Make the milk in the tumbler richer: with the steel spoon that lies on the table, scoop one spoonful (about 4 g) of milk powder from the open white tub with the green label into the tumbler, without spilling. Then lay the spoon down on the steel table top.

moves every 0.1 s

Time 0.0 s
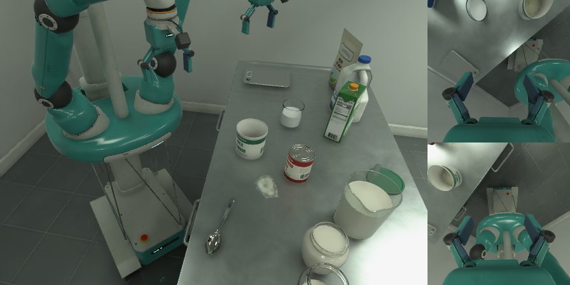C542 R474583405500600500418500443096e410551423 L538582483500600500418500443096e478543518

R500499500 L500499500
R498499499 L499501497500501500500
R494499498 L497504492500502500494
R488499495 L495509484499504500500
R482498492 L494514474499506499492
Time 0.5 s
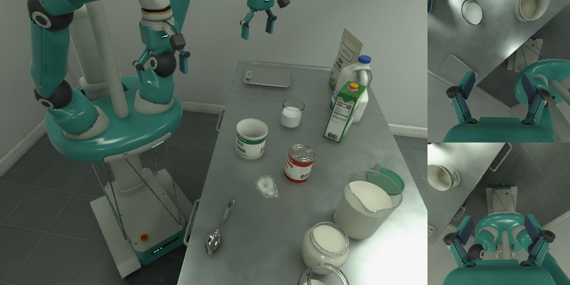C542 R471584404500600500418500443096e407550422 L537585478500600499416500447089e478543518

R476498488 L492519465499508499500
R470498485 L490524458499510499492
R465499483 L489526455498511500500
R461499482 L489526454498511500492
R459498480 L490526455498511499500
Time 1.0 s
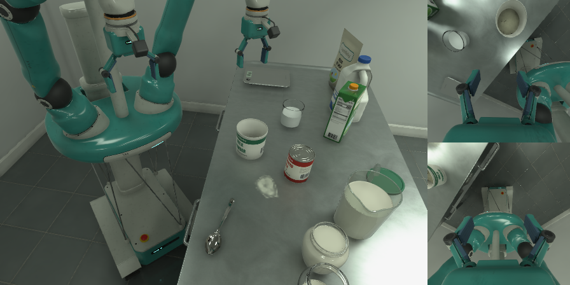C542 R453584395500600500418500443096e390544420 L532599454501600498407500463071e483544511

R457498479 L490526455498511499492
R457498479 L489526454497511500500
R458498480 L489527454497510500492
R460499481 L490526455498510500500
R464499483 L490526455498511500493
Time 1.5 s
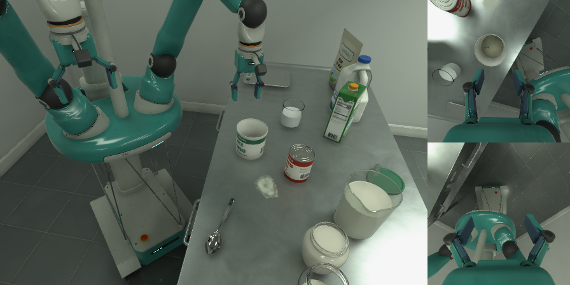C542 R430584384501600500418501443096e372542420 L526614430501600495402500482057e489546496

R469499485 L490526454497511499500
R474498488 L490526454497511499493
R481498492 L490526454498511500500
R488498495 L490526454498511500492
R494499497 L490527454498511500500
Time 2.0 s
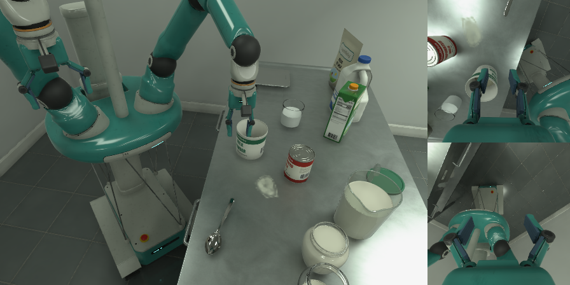C542 R420583379500600500418500443096e364542421 L520629405500600492400500503041e493554477

L490526454497511500492
L490526455497510500500
L490526455498510500495
L491525457498510500500
L492524459498510500500
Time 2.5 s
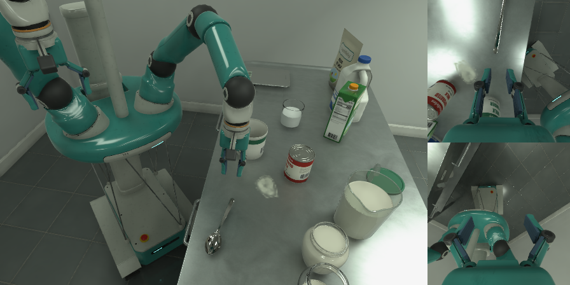C542 R420584378500600500418500443096e364542421 L515643381497599489402500522030e494567455

L492522463498509500500
L493521467498508500500
L494518471498507500500
L495515476498506500500
L496511482498504500500
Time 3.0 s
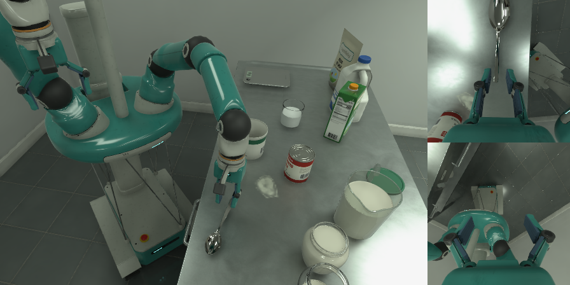C542 R420584378500600500418500443096e364542421 L511654365495599488406500535030e492583440

L497507489499503500500
L499502494
L500500498
hold
hold
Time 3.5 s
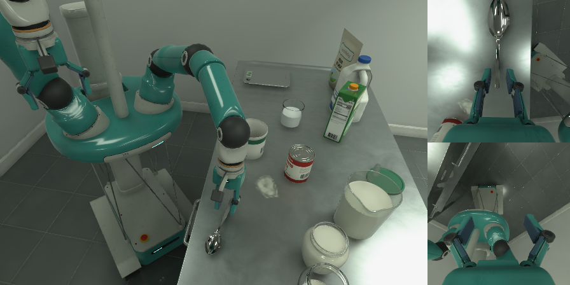C542 R420583378500600500418500443096e364542421 L511656363495599487407500537030e491588437

hold
hold
hold
R499498501 L500497501
hold
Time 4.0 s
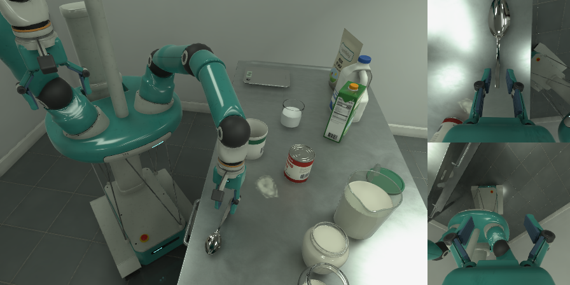C542 R420583379500600500418500443096e364542421 L511655363495599487407500537030e491587437

L499497500
hold
hold
L500499501
L500501501
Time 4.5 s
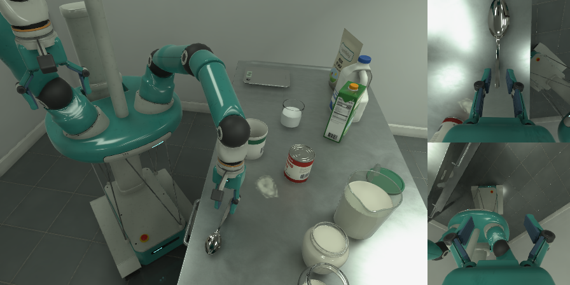C542 R420583379500600500418500443096e364542421 L511655363495599487407500537030e491587437

L501503501499500500497
L501504501
L500504501500500500496
R499498501 L500504500
L500504500
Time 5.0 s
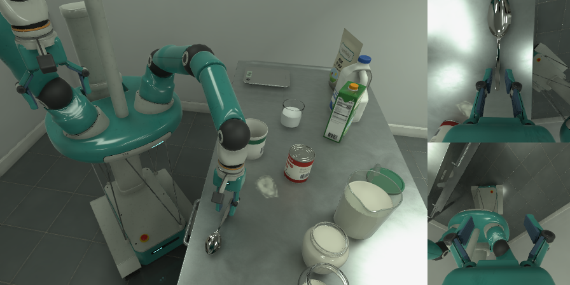C542 R419583379500600500418500443096e364542421 L511658363495599487407500537025e491588437

L501503501
L501504501
L500504501
L499504500
L500504500500499500500
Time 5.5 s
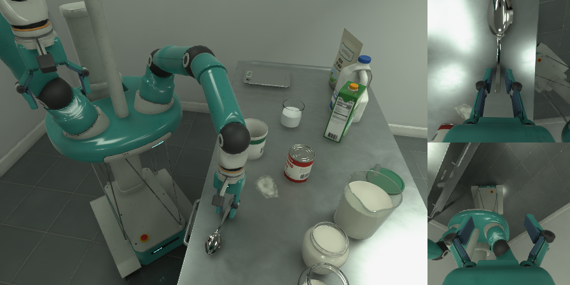C542 R419583379500600500418500443096e364542421 L511661363495599487407500537025e492589437

L500504501
L500504501
L500503501
L500503500
L499504500
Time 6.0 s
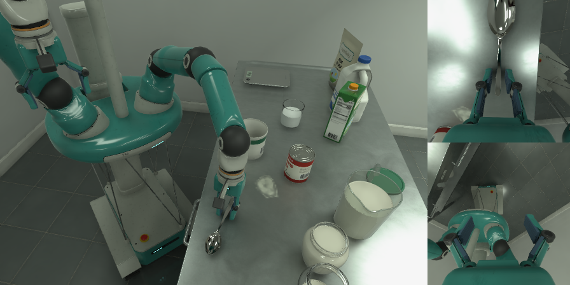C542 R419583379500600500418500443096e364542421 L512663363495599487407500536026e492590437

R500499500 L499506500
R500499500 L500499500500500500497
L500499500500500500508
hold
hold
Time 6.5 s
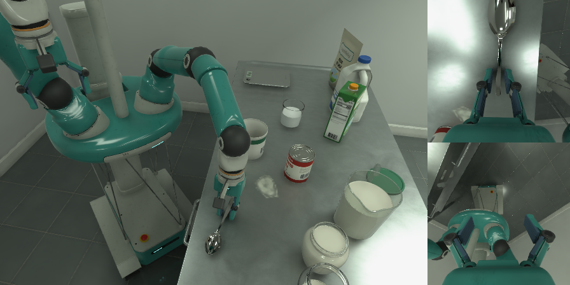C542 R419583379500600500418500443096e364542421 L512663363495599487407500536024e492590437

hold
hold
L499499500500500500483
hold
hold
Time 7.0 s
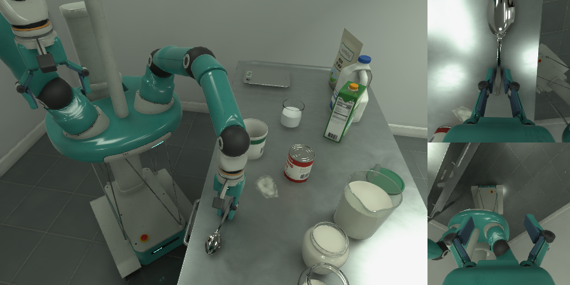C542 R419583379500600500418500443096e364542421 L511663363495599487407500536013e492590437

hold
L500499501
hold
hold
hold
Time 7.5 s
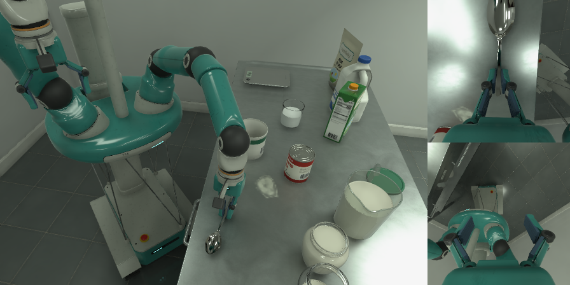C542 R419583379500600500418500443096e364542421 L511663363495599487407500536010e492589437

L501495501
L503489502
L508481507502501500500
L514474514504501499500
L520469523507500497500
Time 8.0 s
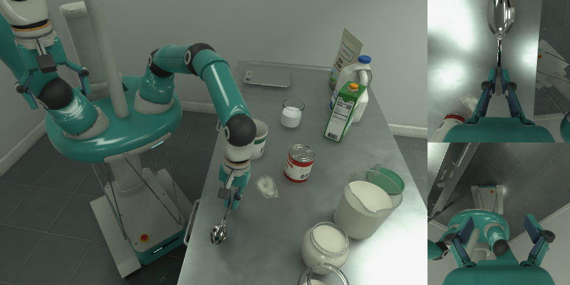C542 R419583379500600500418500443096e364542421 L516655367496600491407500537010e493587439

L524467531509500496500
L526467536511501496500
L526466539512501495500
L524466541513501495500
L522466543513501495500
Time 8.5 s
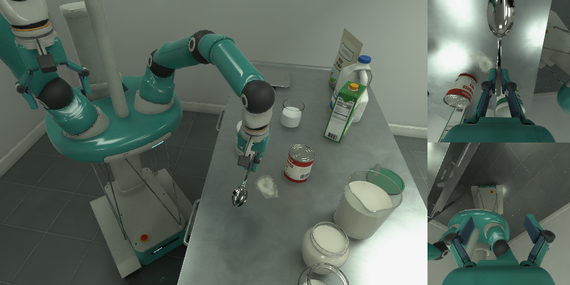C542 R419583379500600500418500443096e364542421 L528639385504600509407500538010e495581445

L520466544514501495500
L518465544514501494500
L515466544513501494500
L513468544513501494500
L511472545514501494500
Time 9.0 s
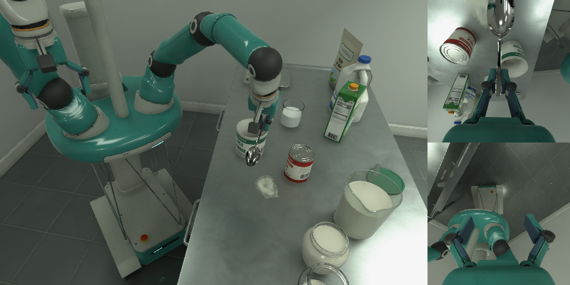C542 R419583379500600500418500443096e364542421 L538620410515593534408500540010e496571453

L509476546514501494500
L508482546514502494500
L506486546513502495500
L505488546513501495500
L504489544513501494500
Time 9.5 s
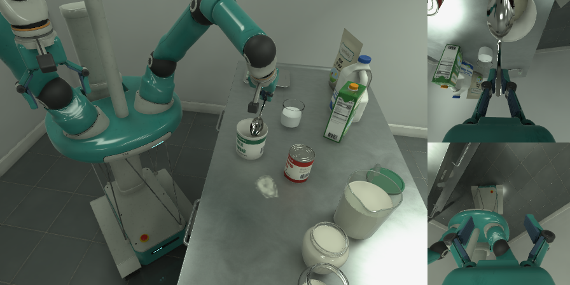C542 R419583379500600500418500443096e364542421 L542613432524582553409500542010e496561466

L503491539512501494500
L502492534510501495500
L501494524507500497500
L500497515504500498500
L500498507
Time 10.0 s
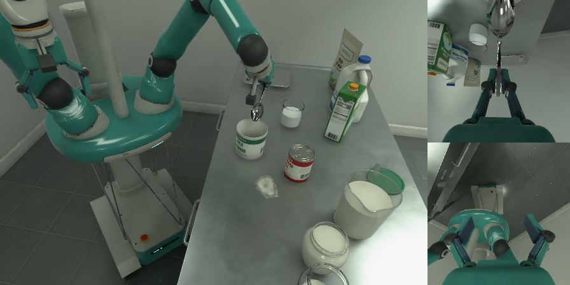C542 R419583379500600500418500443096e364542421 L543610448531570564410500543010e495556474

L500498502501500500500
hold
hold
L498502499501500499500
L497506497503500498500
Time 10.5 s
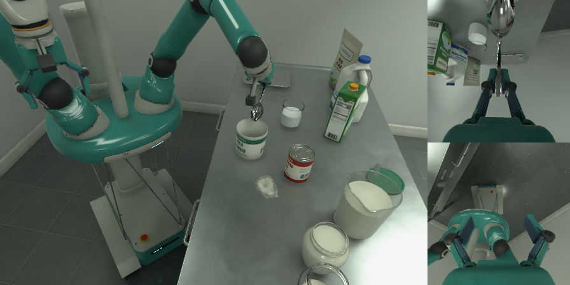C542 R419583379500600500418500443096e364542421 L543611448531569566410500543010e495556474

L496512493507501497500
L495517490509501496500
L494523488510501495500
L494526489509500495500
L495527491507500496500
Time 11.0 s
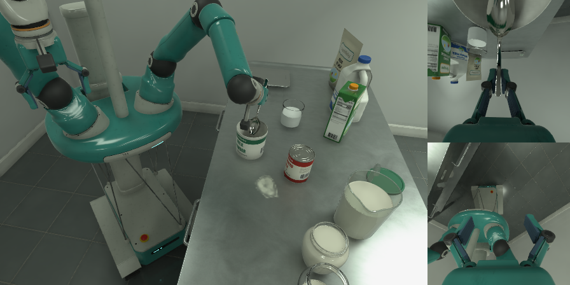C542 R419583379500600500418500443096e364542421 L540623442537554576410500544010e496563463

L496525492505500497500
L496522493
L496518494
L497513495498500501500
L497509496496500502500
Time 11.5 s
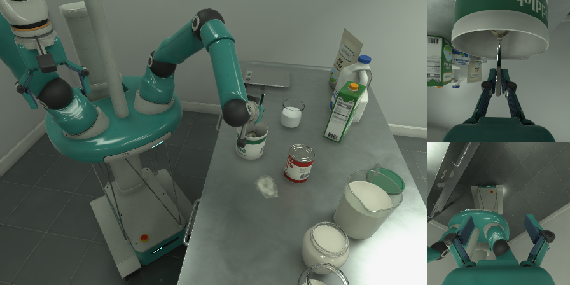C542 R419583379500600500418500443096e364542421 L538633439537552577410500544010e498570456

L498507497493500503500
L498505498491500504500
L498504498491500505500
L499503498491501505500
L500502499491500504500
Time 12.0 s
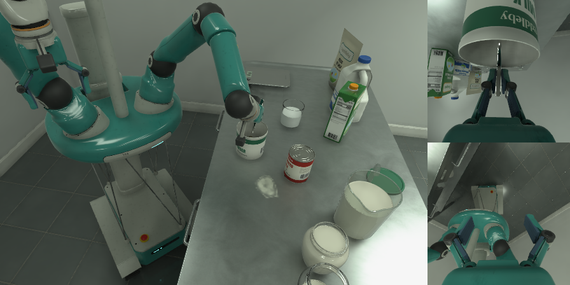C542 R419583379500600500418500443096e364542421 L538636437533566567410500544010e498567459

L500499502491500504500
L501497505490500505500
L503495507489500505500
L504495510487500506500
L505496512485500507500
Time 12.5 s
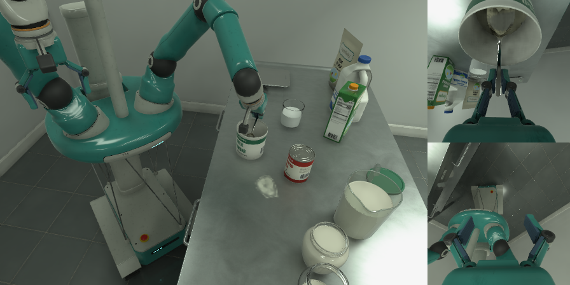C542 R419583379500600500418500443096e364542421 L539635441526582552410501544010e498560470

L505497512484500508500
L505497512483500508500
L505498511483500508500
L505499511483500509500
L504500510482500509500
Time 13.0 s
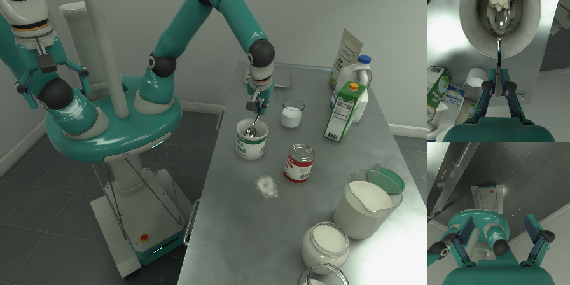C542 R419583379500600500418500443096e364542421 L542635446513595527410500544010e498553487

L504500508482500508500
L503500507483500508500
L503500508483499508500
L505499512485497507500
L507498517487495506500
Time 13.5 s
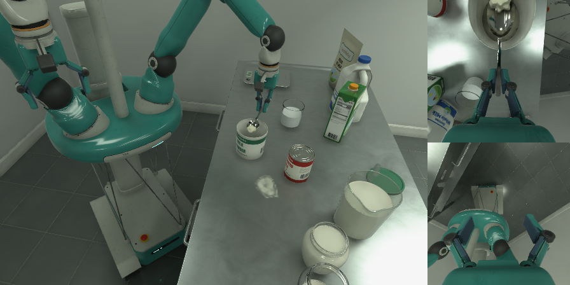C542 R419583379500600500418500443096e364542421 L545636452498600493409501541010e497551500

L509498524491491504500
L511498530495487502500
L513498533497484501500
L514499535499483501500
L514499535499483500500
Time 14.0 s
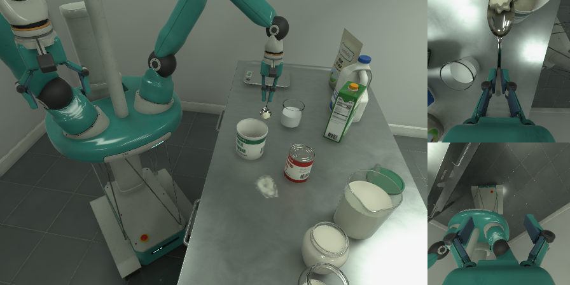C542 R419583379500600500418500443096e364542421 L551636468498599484401500515010e495550509

L514499534500483500500
L514499532500483500500
L513498530500483499500
L513498528501483497500
L512498526503484496500
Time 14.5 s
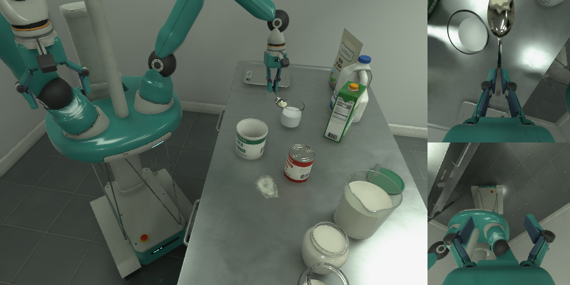C542 R419583379500600500418500443096e364542421 L559636485506599485401503484010e493549514

L512497524505485495500
L512496521506486493500
L511496518507488493500
L509497514507490495500
L506497510505492497500
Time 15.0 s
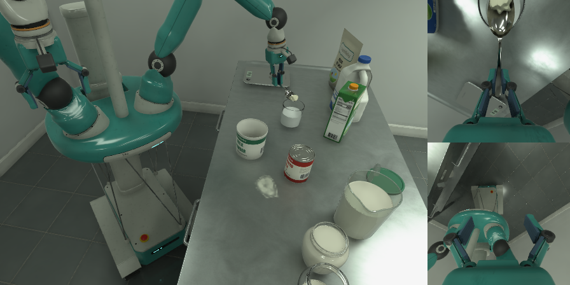C542 R419583379500600500418500443096e364542421 L565634494517598498409516463010e491548515

L504498506503495498500
hold
hold
L500499500500500499500
hold
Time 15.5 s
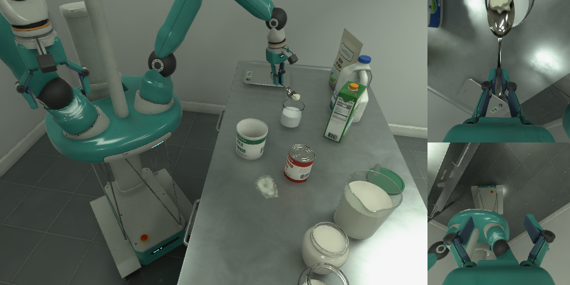C542 R419583379500600500418500443096e364542421 L565634495519598501410518460010e491548515

hold
hold
hold
hold
L499498501501500499500
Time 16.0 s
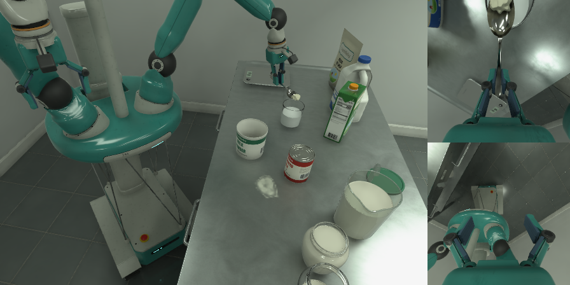C542 R419583379500600500418500443096e364542421 L565634495520598501410518460010e491548515

L499497500503499497500
L498495499507499494500
L496494499510498491500
L496494499512498489500
L496493498513499488500
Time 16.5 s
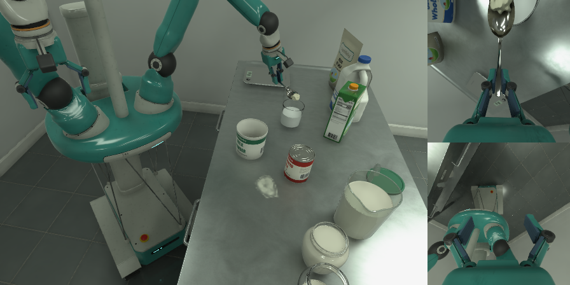C542 R419583379500600500418500443096e364542421 L564632495533593518415538463010e488546515

L496493497514499487500
L496493497515499487500
L497493497516499487500
L498493497516500488500
L498493497515501488500
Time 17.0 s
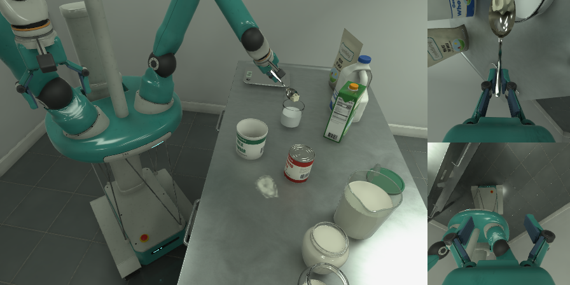C542 R419583379500600500418500443096e364542421 L562629493553574542427565477010e488546511

L498493497515501488500
L498493496516501488500
L498493496517502489500
L498494496517503490500
L498494496516503490500
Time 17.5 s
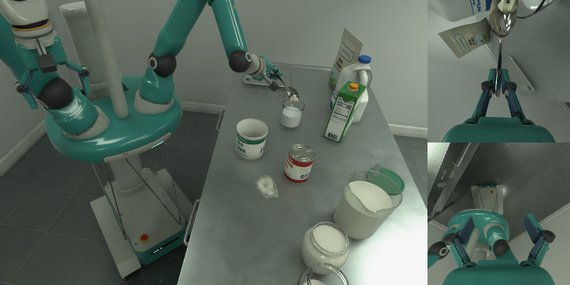C542 R419583379500600500418500443096e364542421 L561626491567546558442582502010e494549503

L498494496516503490500
L499494496517504491500
L499494495517505491500
L499494495517505492500
L499495496515505493500
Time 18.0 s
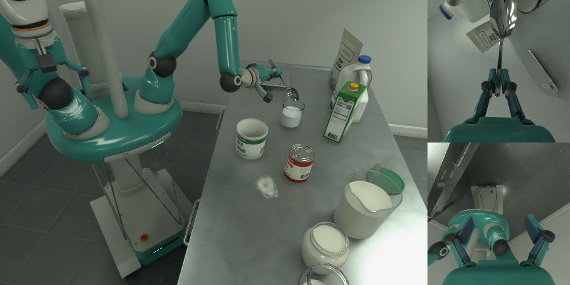C542 R419583379500600500418500443096e364542421 L561624488577518561456585529010e501554492

L500496497513504494500
L500496498510503496500
L500497499506502497500
hold
hold
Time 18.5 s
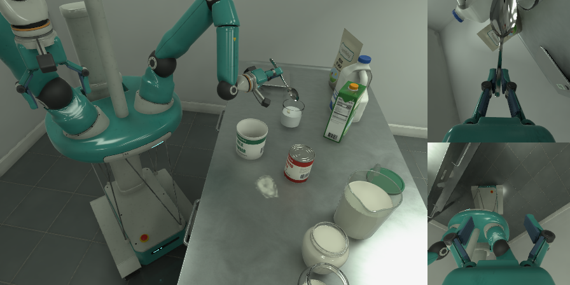C542 R419583379500600500418500443096e364542421 L561622487581503559464582545010e505558488

L500499501500500500500
hold
hold
hold
hold
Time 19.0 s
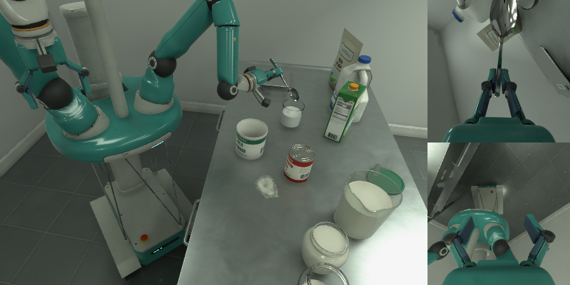C542 R419583379500600500418500443096e364542421 L561623487581503559464582545010e505558488

hold
hold
hold
hold
hold
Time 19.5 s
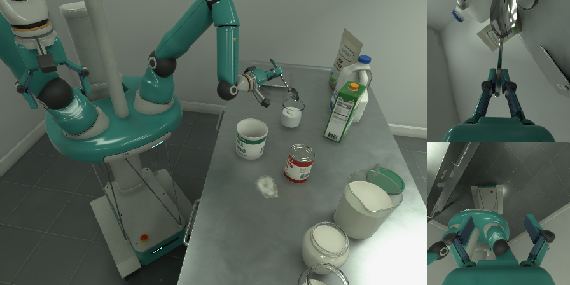C542 R419583379500600500418500443096e364542421 L561623487581504559464582545010e505558488

L498498497498500501500
L497496493496501502500
L495494488492502503500
L493493482489502505500
L490494474487503507500
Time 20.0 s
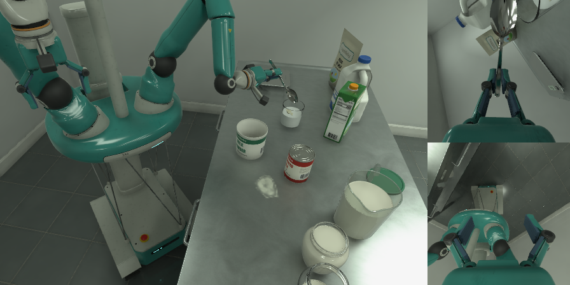C542 R419583379500600500418500443096e364542421 L558621481582516556460585535010e500554490

L487495467486503508500
L485498461486504509500
L483500456487504509500
L482502452488504510500
L481503450488505511500
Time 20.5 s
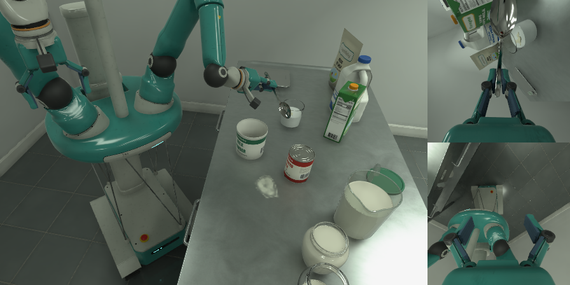C542 R419583379500600500418500443096e364542421 L549621457580542543447583517010e492550487

L481504449488505511500
L481504450489505511500
L480504450490506512500
L480504449490506513500
L481504450490506513500
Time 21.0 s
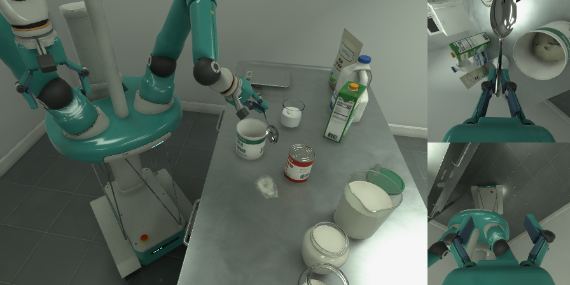C542 R419583379500600500418500443096e364542421 L538623430571566525431571508010e488550479

L481505451491507514500
L482507453491507514500
L482509454492507515500
L483511456492508515500
L483512457493508515500
